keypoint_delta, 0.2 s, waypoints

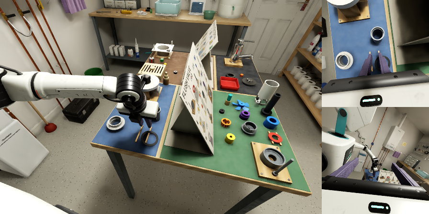R 258 71 32, -84 7 53, 50 -27 82, 128. L -63 470 397, 7 94 33, 97 0 -23, 25. Base. Camera 524, 0 69 73, 100 0 0

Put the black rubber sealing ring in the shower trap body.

L497515492
